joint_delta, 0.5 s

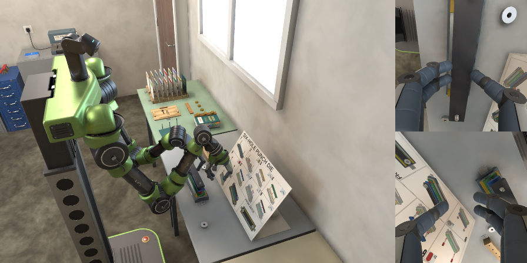R joints -10 18 127 -27 -111 -156, 516 -190 982, 0 1 -100, -85 52 0, 38, tips 0 -28 145, 12 27 147, -12 27 147. L joints -43 14 121 -27 -102 -151, 443 -46 925, 0 1 -100, 100 0 0, 27, tips 0 23 145, 12 -21 147, -12 -21 146. Torso joints 548. Base. Camera 131 -1116 1935, 25 78 -57, 95 -32 -2

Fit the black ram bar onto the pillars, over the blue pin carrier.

R500499501500499500500t500500500i500500500m500500500 L499498501500500501485t500484495i500513496m500511497
